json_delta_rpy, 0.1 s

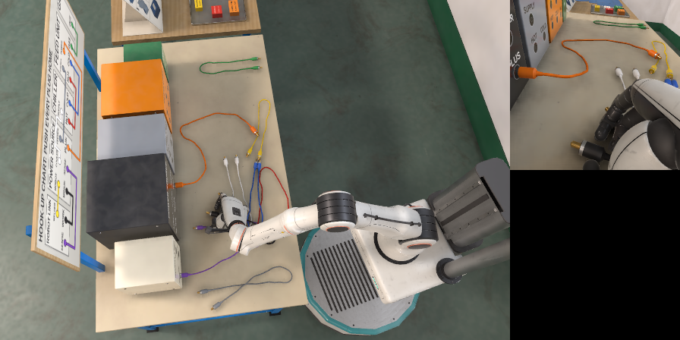R 640 -353 5, 41 -23 -88, -48 -88 0, 16, tips 24 40 154, 24 93 156, 9 62 105, -15 57 94, -30 55 85. Base. Camera 693 146 1683, -15 -35 -93, -94 33 3

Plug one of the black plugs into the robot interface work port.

{"arm": {"position": {"x": -0.6, "y": 0.0, "z": -2.0}, "rotation": {"roll": 0.0, "pitch": 0.1, "yaw": -0.3}}}
